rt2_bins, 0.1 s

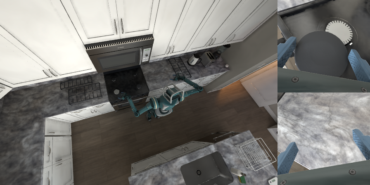R 440 -309 188, 62 44 -64, 57 -82 -1, 104. L 388 666 100, 55 58 -60, 72 -69 0, 99. Base. Camera -280 642 1722, 36 -17 -92, -30 -95 6

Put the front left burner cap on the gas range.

0 128 128 128 128 128 128 15 135 130 123 128 128 128 48 128 128 128
